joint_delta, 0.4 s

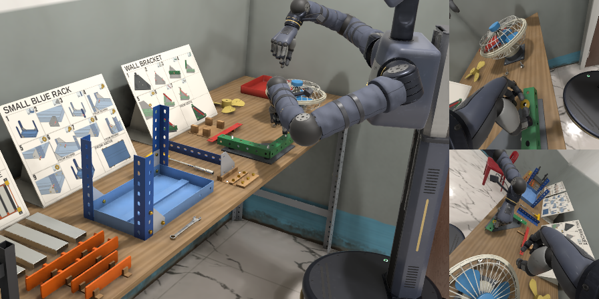R joints 97 76 -75 124 111 -70 -11, 411 -230 1053, 0 1 -100, 50 87 1, 7, tips 15 31 124, 15 63 125, 6 43 74, -10 40 66, -21 39 59. L joints 67 28 -78 109 87 -66 -15, 389 -25 854, -13 6 -99, 5 100 5, 8, tips 18 -30 107, 18 -62 108, 6 -45 64, -10 -43 57, -22 -41 52. Torso joints 635. Base. Camera 464 2002 1638, 6 -92 -39, -99 -9 5

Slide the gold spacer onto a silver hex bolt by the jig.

Rt500500500i500499500m500500500r500500500l500500500 L493500496496494505494492t500497498i501504498m500500500r500500500l500500500 B500500500
